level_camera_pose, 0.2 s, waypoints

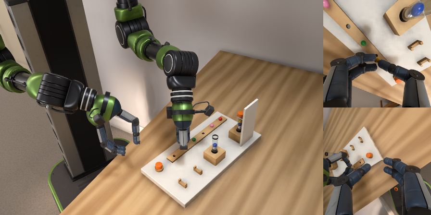R -131 605 607, 48 83 -29, -87 40 -30, 28, tips 0 -23 145, 12 23 147, -12 22 147. L 18 666 658, 0 100 -3, -2 -3 -100, 2, tips 0 10 128, 12 -11 131, -12 -6 130. Camera 709, -4 62 78, 100 7 0
R467651402548583471413540470028t500500500i500500500m500500500 L505667414500600497498497400002t500500500i500500500m500500500

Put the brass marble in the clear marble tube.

R467651402548583471413540470029 L508656413500600497498497400000t500499500i500502499m500499500
